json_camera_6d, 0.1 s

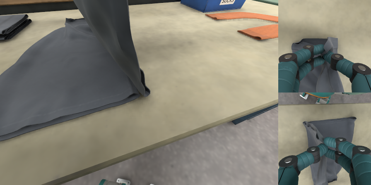R -38 -150 -35, -18 65 74, -93 13 -34, 0, tips 0 -3 141, 12 7 144, -12 6 144. L -191 -391 270, -2 22 98, 95 -31 8, 0, tips 0 6 142, 12 -7 145, -12 -7 145. Base. Head 12 52. Camera 149, 0 -62 -79
{"right": {"position": [-0.038, -0.150, -0.035], "rotation": [0.323, 0.745, -0.584, -0.930, 0.134, -0.343], "gripper": 0.000, "thumb": [0.000, -0.003, 0.141], "index": [0.012, 0.007, 0.144], "middle": [-0.012, 0.006, 0.144]}, "left": {"position": [-0.191, -0.391, 0.270], "rotation": [-0.325, -0.925, 0.200, 0.946, -0.314, 0.085], "gripper": 0.000, "thumb": [0.000, 0.006, 0.142], "index": [0.012, -0.007, 0.145], "middle": [-0.012, -0.007, 0.145]}, "base": [0.000, 0.000, 0.000], "head": [0.209, 0.907]}

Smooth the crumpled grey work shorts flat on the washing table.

{"right": {"position": [-0.029, -0.154, -0.032], "rotation": [0.323, 0.745, -0.584, -0.930, 0.134, -0.343], "gripper": 0.000, "thumb": [0.000, 0.015, 0.129], "index": [0.012, -0.011, 0.135], "middle": [-0.012, -0.011, 0.135]}, "left": {"position": [-0.182, -0.395, 0.273], "rotation": [-0.325, -0.924, 0.199, 0.945, -0.314, 0.085], "gripper": 0.000, "thumb": [0.000, -0.017, 0.128], "index": [0.012, 0.012, 0.135], "middle": [-0.012, 0.013, 0.135]}, "base": [-0.005, 0.007, 0.000], "head": [0.208, 0.906]}
